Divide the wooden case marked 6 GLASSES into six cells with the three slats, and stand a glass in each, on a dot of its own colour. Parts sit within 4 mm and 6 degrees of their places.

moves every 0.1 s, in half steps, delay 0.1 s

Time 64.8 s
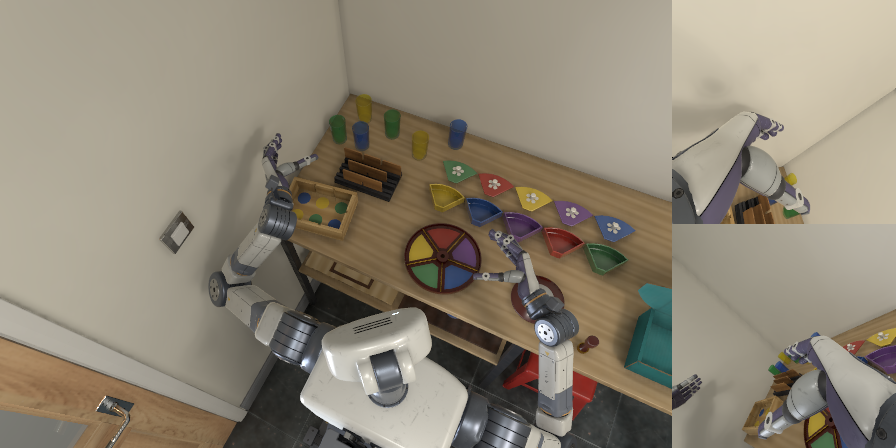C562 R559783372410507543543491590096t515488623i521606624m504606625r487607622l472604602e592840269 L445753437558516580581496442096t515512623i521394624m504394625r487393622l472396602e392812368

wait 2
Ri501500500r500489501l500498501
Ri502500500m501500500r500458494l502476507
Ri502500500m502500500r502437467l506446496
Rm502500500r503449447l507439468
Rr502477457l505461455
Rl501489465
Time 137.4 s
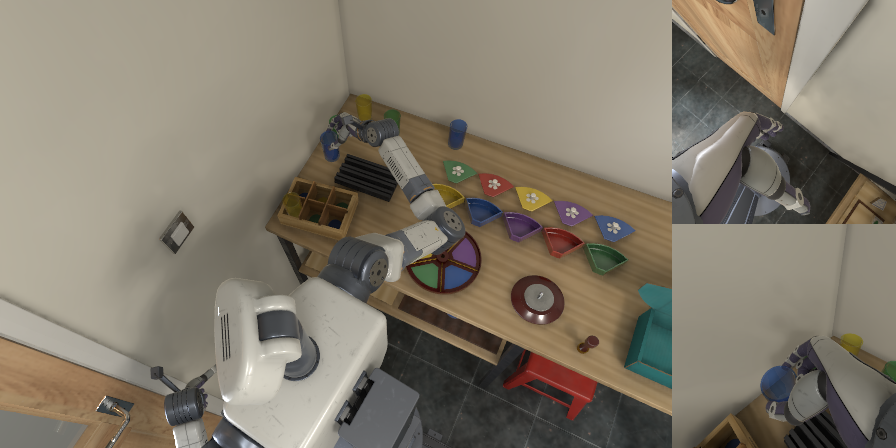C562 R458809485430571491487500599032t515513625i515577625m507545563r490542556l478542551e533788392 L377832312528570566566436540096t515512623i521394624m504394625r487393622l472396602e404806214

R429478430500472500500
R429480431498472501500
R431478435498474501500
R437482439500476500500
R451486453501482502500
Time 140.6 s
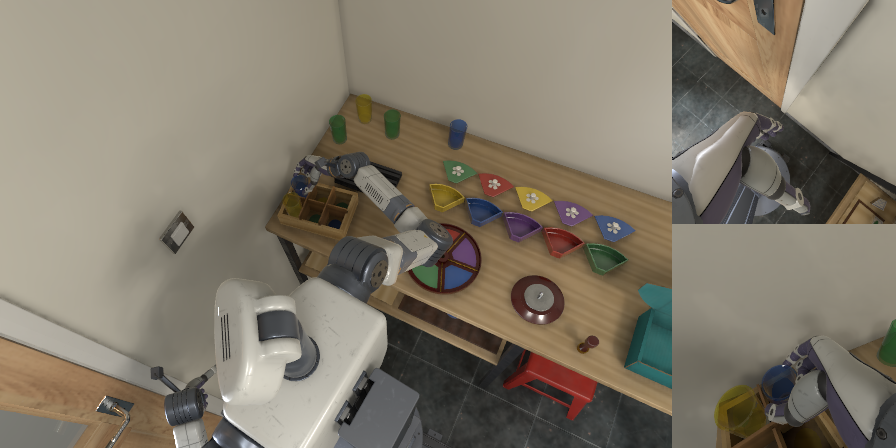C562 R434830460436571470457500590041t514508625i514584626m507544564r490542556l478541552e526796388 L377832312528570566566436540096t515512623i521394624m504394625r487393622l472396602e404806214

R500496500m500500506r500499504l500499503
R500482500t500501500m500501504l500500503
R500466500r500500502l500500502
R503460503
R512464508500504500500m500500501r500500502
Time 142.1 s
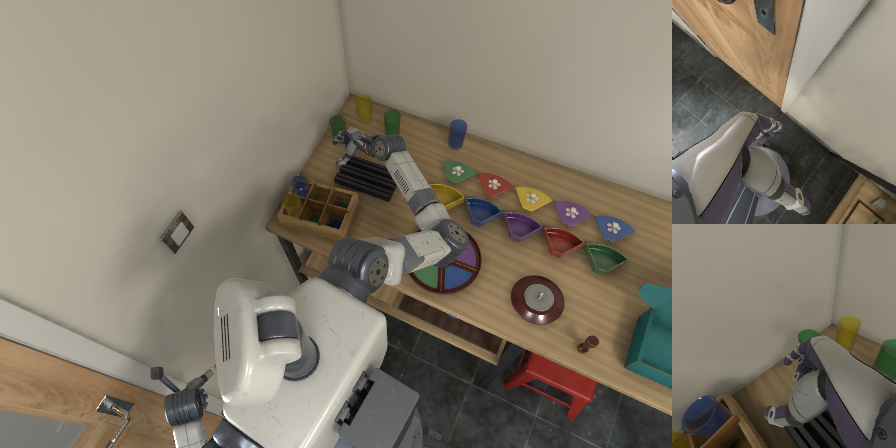C562 R467820482430571493490500600045t515506625i515588626m506544574r490540566l479539559e536791385 L377832312528570566566436540096t515512623i521394624m504394625r487393622l472396602e404806214

R591504560500528500500
R591502560500530500500
R590502558500530500500
R592502558501530497500e503484518
R592502558501528497500e501482523
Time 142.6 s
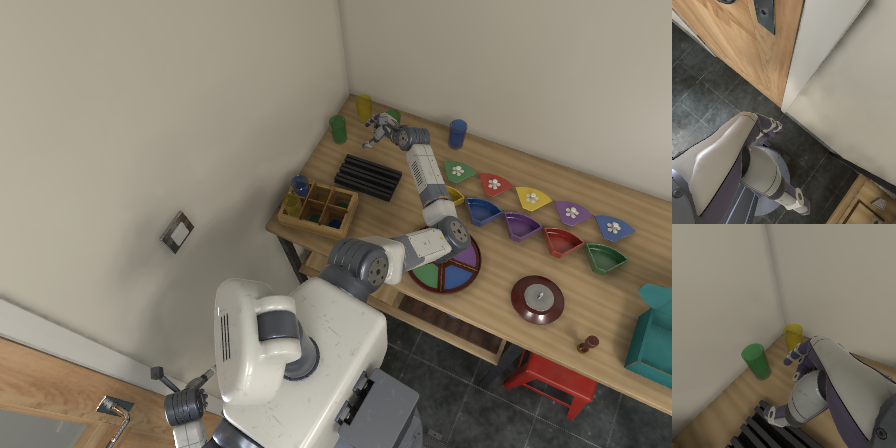C562 R491821497430570511516500599045t515506625i515588626m506544574r490540566l479539559e536789387 L377832312528570566566436540096t515512623i521394624m504394625r487393622l472396602e404806214

R590504558500528500500e499480529
R588504557500528500500e493484531
R579502552500526500500e491482532
R561502540500520500500
R541500527501514497500
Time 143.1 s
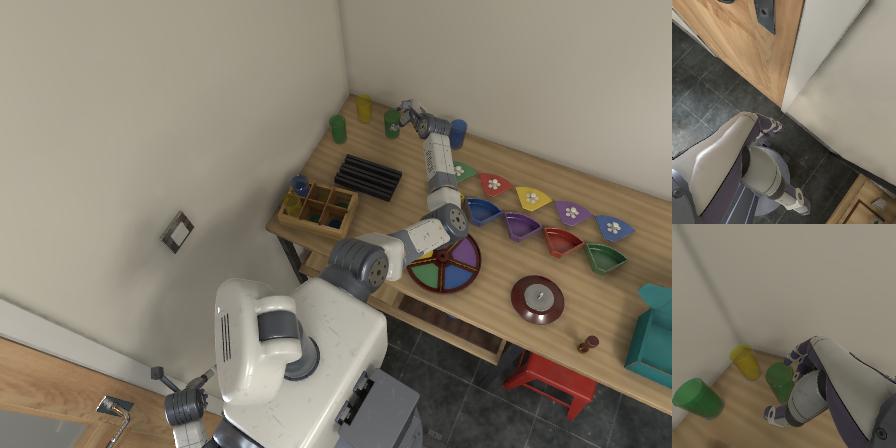C562 R513822512434570527539501592045t515506625i515588626m506544574r490540566l479539559e535784394 L377832312528570566566436540096t515512623i521394624m504394625r487393622l472396602e404806214

R520502513501508497500
hold
hold
hold
R491512504
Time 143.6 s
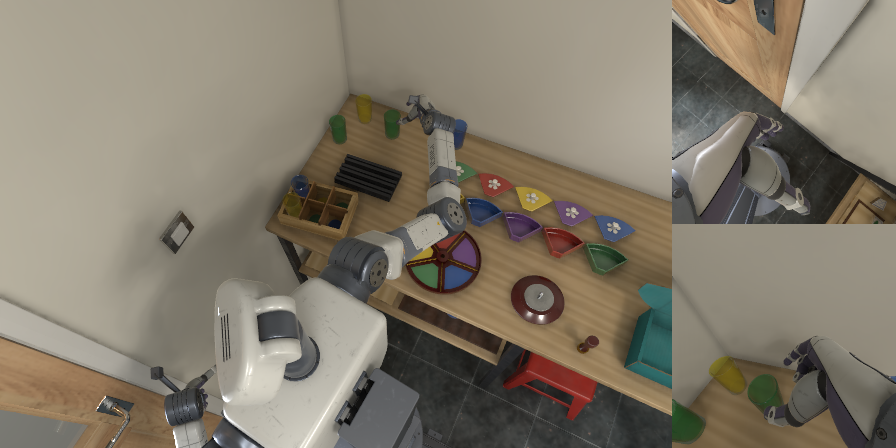C562 R519822516437571532545500590045t515506625i515588626m506544574r490540566l479539559e534783397 L377832312528570566566436540096t515512623i521394624m504394625r487393622l472396602e404806214

R480524508
R467534515
R462538518
R466536518
R475528512
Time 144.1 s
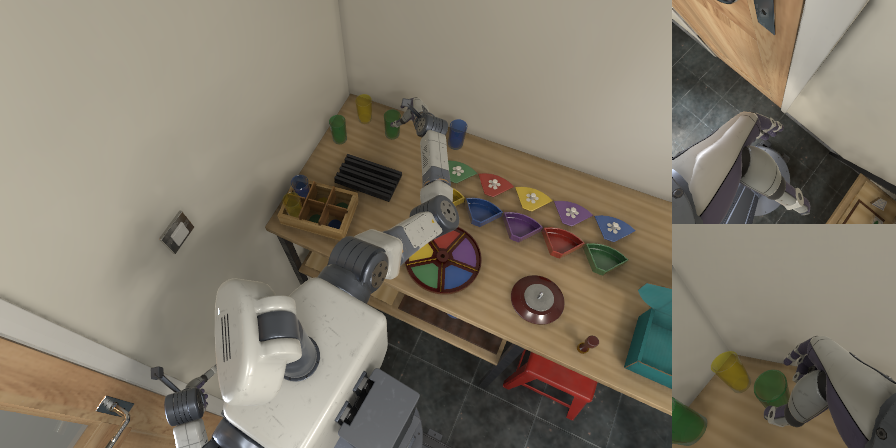C562 R513828519437571532545500590045t515506625i515588626m506544574r490540566l479539559e529784400 L377832312528570566566436540096t515512623i521394624m504394625r487393622l472396602e404806214

R488514507
R496506501
hold
hold
Rt500504500i500497500
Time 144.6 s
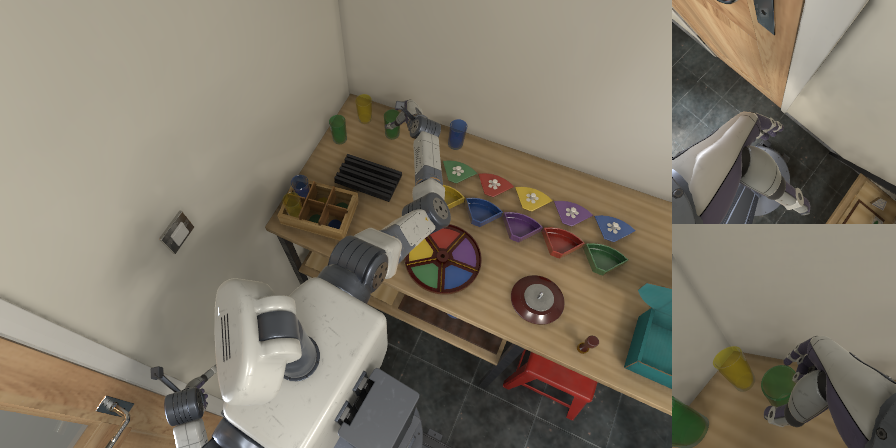C562 R510832521437571532545500590045t515506625i515588626m506544574r490540566l479539559e525785402 L377832312528570566566436540096t515512623i521394624m504394625r487393622l472396602e404806214

Rt500510500i500491500
Rt500510500i500490500
Rt500509500i500490500
Rt501501500i501499500
Rt501506499i501495499m500500497r500500498l500500498
Rt501512498i501489498r500500497
Ri501489498m500500497l500500497
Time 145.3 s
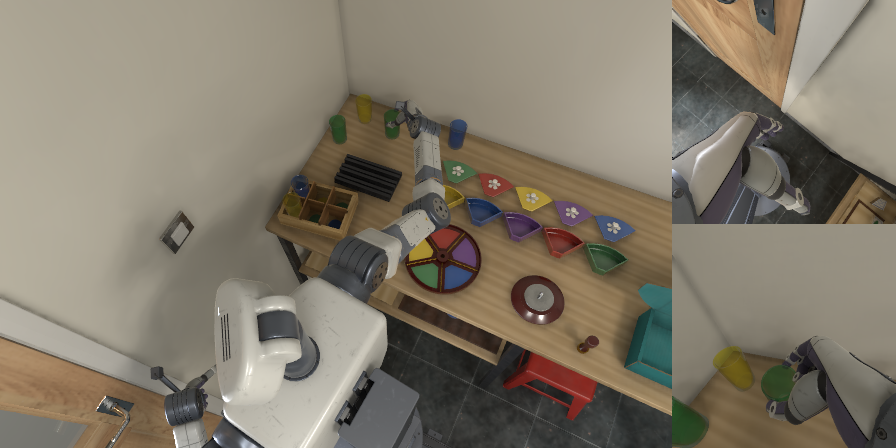C562 R510832521437571532545500590032t515514625i515579626m506544573r490540565l479540558e525785402 L377832312528570566566436540096t515512623i521394624m504394625r487393622l472396602e404806214

Rt501516498i502485498m500500497r500500497
Rm500500497r500500497l501501498
Rm500500497l501501498
Ri501485498m500500497r500500497l500501498
hold
R499496498m500500497r499500497l500500498
R499486496
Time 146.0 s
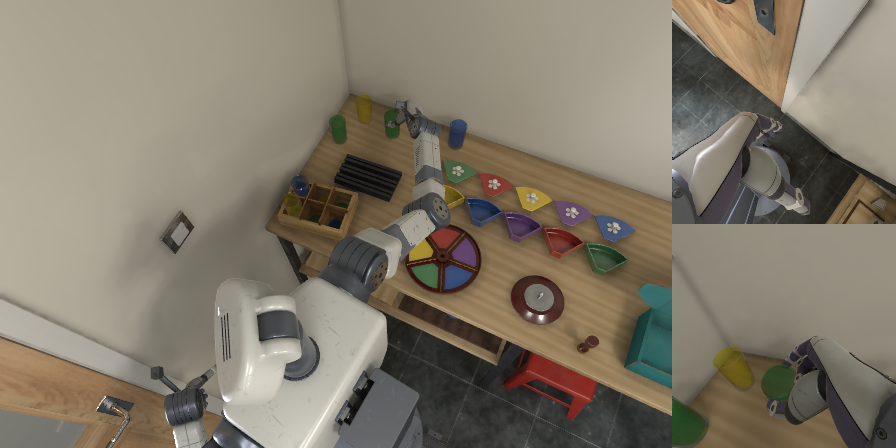C562 R510832521437571532545500589031t515516624i515579625m507544567r491540559l479541554e525785402 L377832312528570566566436540096t515512623i521394624m504394625r487393622l472396602e404806214

R494476491500498500500m500500497r500501498l500501498
R481468475500494500500
R466466458500490500500
R455466441500486500500m500501499r499501499l500500499
R447466433500484500500
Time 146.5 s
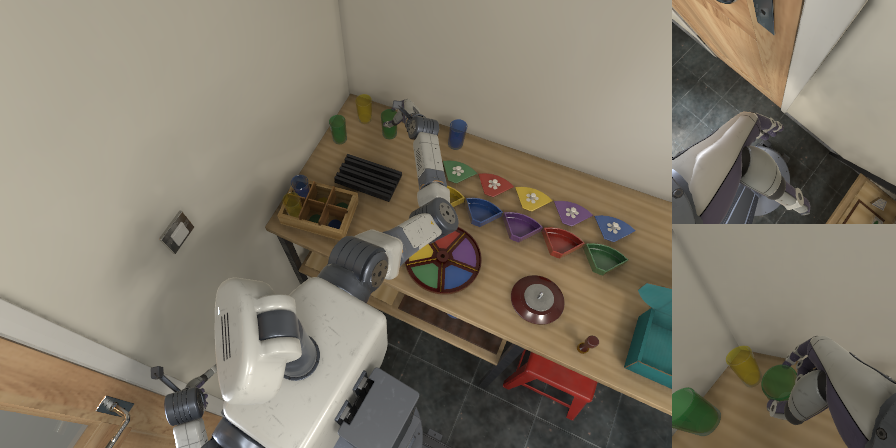C562 R506826516436571529541500591031t515516624i515579625m507544563r490541557l478542552e531786397 L377832312528570566566436540096t515512623i521394624m504394625r487393622l472396602e404806214

R442466426500484500500
R440468427501482502500r500502499
R437470424499480503500
R436470422499480503500e524502458
R436470420500482500500
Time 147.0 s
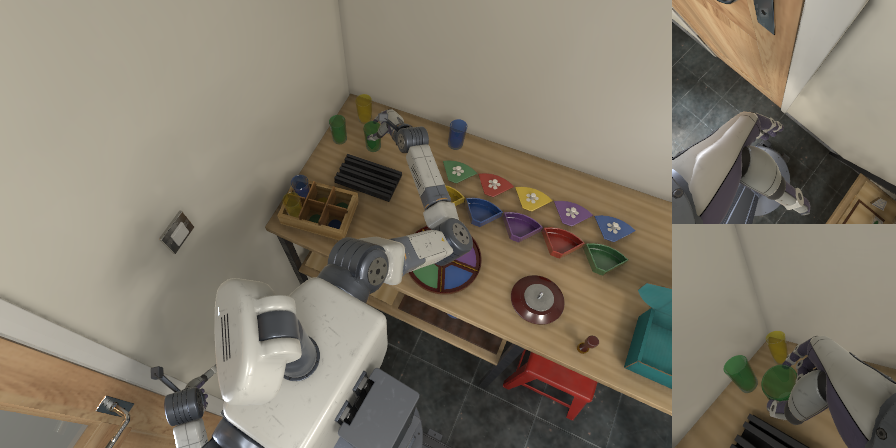C562 R492818497432571520528500596031t515516624i515579625m507545563r490543556l478542551e538789384 L377832312528570566566436540096t515512623i521394624m504394625r487393622l472396602e404806214

R433470419500480500500
R433470419498480501500
R433470419498480501500
R434470421501480502500
R434470421501480502500
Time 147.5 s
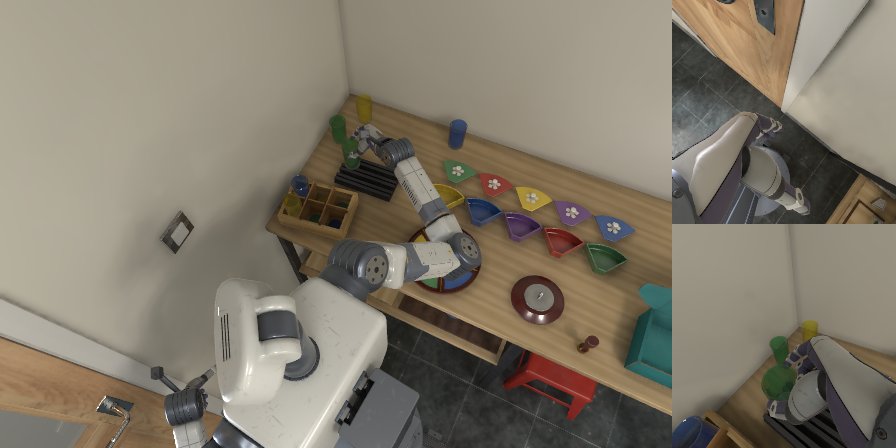C562 R475810476430571509512500599031t515516624i515579625m507545563r490543556l478542551e542790374 L377832312528570566566436540096t515512623i521394624m504394625r487393622l472396602e404806214

R433470419498480501500
R435472418498480501500e510496487
R435474418500480500500
R436478420500480500500
R434480423500482500500
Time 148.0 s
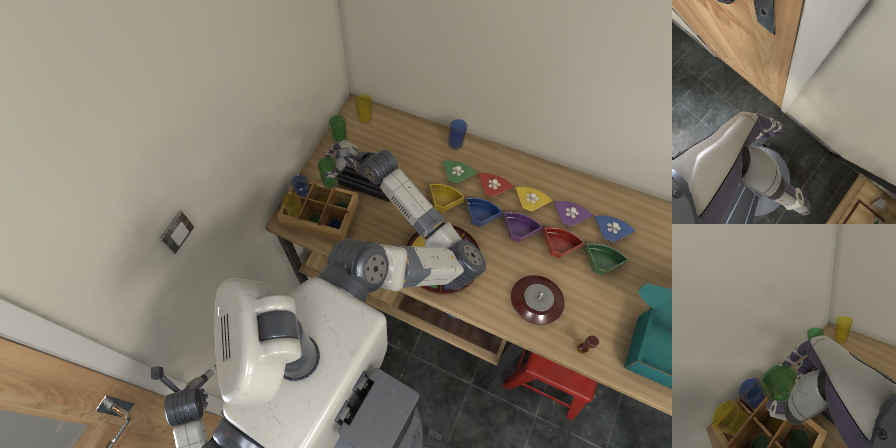C562 R458804455430571497495500600031t515516624i515579625m507545563r490543556l478542551e544791369 L377832312528570566566436540096t515512623i521394624m504394625r487393622l472396602e404806214

R441488429500482500500
R458498448501486502500t503515498
R474508467498492501500
R488510486498496501500
R496504495
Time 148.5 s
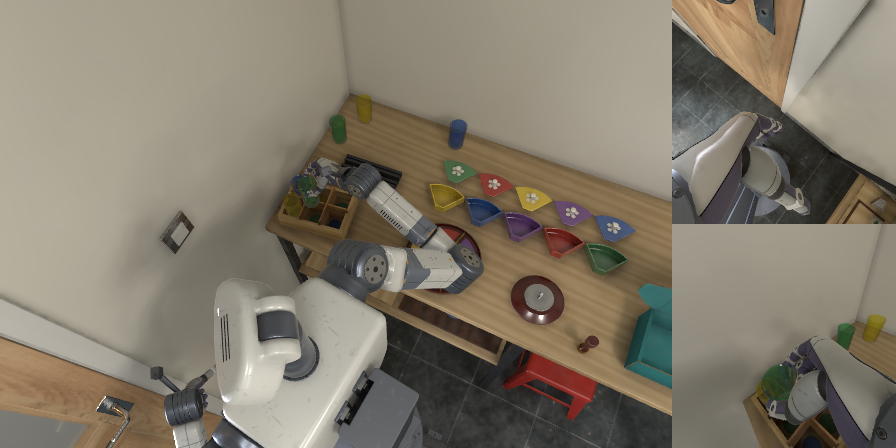C562 R445802439431571488483500598031t516515625i515579625m507545563r490543556l478542551e542793368 L377832312528570566566436540096t515512623i521394624m504394625r487393622l472396602e404806214

hold
hold
R500516500
R500534500
R500552500
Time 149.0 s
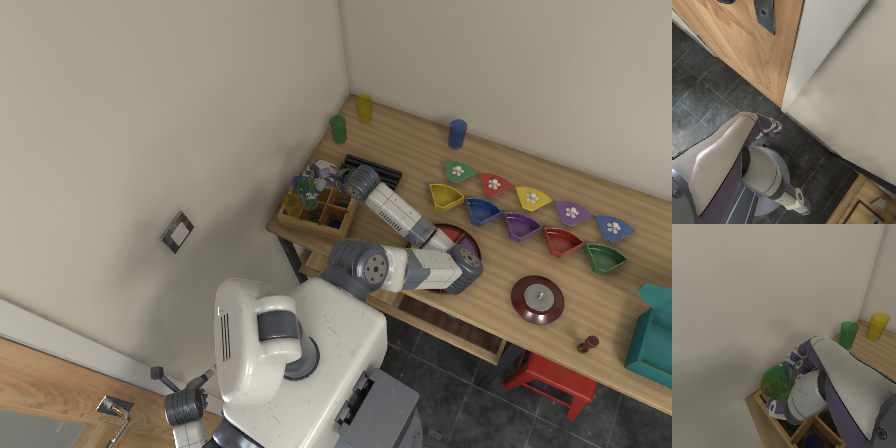C562 R444803439431571487482500598031t516515625i515579625m507545563r490543556l478542551e542793367 L377832312528570566566436540096t515512623i521394624m504394625r487393622l472396602e404806214

R500562500t500516497
R500570500
R500572500
R500568500
R502560499
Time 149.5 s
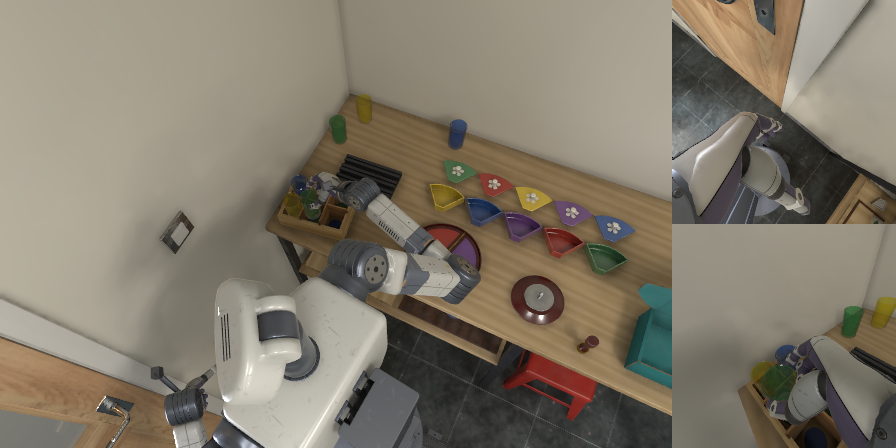C562 R444819439431571487482500598031t515516624i515579625m507545563r490543556l478542551e540796362 L377832312528570566566436540096t515512623i521394624m504394625r487393622l472396602e404806214

R502546499
R500530500
R500514500
hold
hold
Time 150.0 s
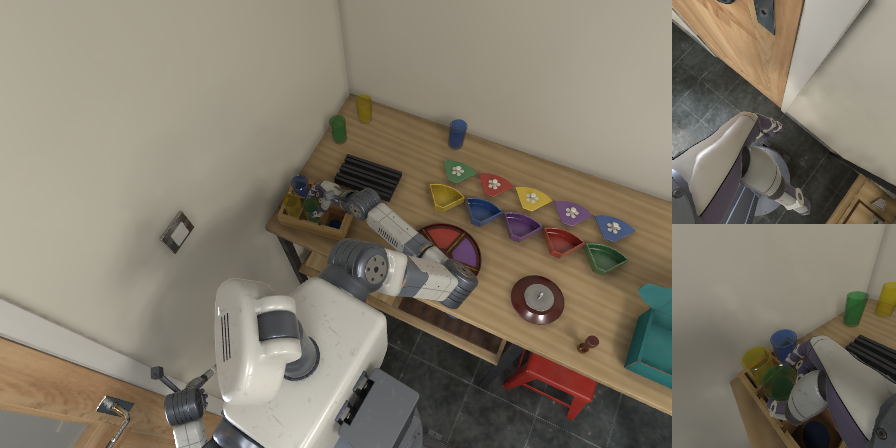C562 R444830439430571487482500598031t515516624i515579625m507545563r490543556l478542551e539798360 L377832312528570566566436540096t515512623i521394624m504394625r487393622l472396602e404806214

R500500500t501508499i501492499
Rt500499500i500499500
Rt500498500i500502500
Rt500496500i500504500
Rt500491500i500508500m500499503r500499502l500499501
Rt500492500i500507500m500499507r500496504l501498505
Rt500495500i500504500m500499508r500499505l500499504
